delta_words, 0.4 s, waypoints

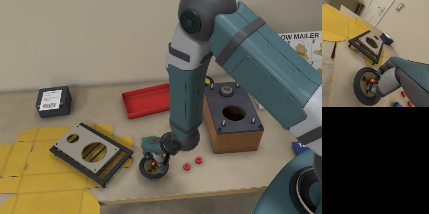R -48 779 545, 0 100 0, -74 0 67, 8, tips 15 30 124, 16 61 125, 7 45 63. Base. Camera 839, -2 69 72, 100 3 0

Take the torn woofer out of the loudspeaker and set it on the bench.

R down 1 away 1 tipaway 0 open 7t500495500i500505500m500500501 B500500500
